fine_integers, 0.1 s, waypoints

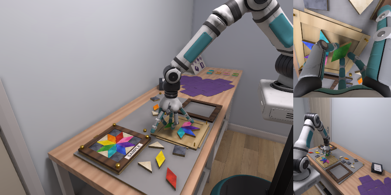R 533 257 65, 1 0 -100, 76 -65 1, 35, tips 0 -26 147, 108 -35 133, 14 19 146, -15 21 147, -105 -34 136. Base. Camera 296 937 520, 43 -81 -40, -89 -46 -3
53297,25700,6478,28521,13130,153,3494,0,-2617,14684,10787,-3512,13303,1431,1933,14590,-1512,2138,14679,-10517,-3435,13588,0,0,0

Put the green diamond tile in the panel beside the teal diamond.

52369,25567,5987,28577,13082,45,3170,0,-2366,14571,10826,-3527,13261,1434,1918,14594,-1348,1955,14618,-11014,-3598,13084,-54,25,1
